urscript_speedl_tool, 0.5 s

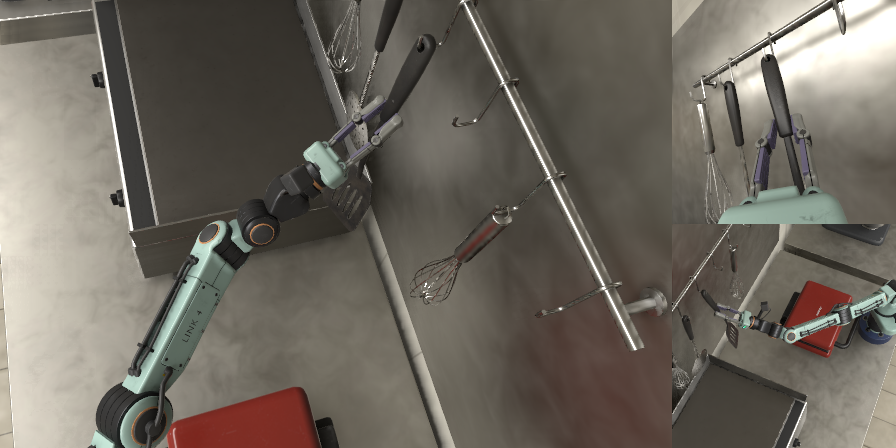R 127 529 378, 71 -48 52, 59 -1 -81, 19. Camera 1027, 12 91 40, 99 -13 0

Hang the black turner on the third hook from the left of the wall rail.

speedl(in_tool([-0.011, -0.014, -0.007, 0.02, 0.03, -0.01]), a=5)
rq_move(255)
